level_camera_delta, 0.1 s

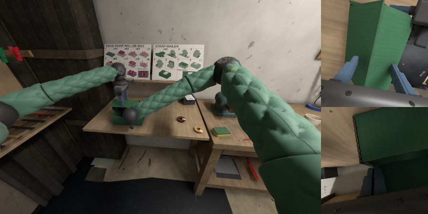R -144 442 653, 7 48 87, -100 1 7, 2. L -253 356 660, 0 100 -1, -9 -1 -100, 69. Base. Head -8 31. Camera 537, 0 52 85, 100 0 0

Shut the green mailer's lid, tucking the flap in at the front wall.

R500500500500500500501 L501519507498500500495 B500500500 E501500
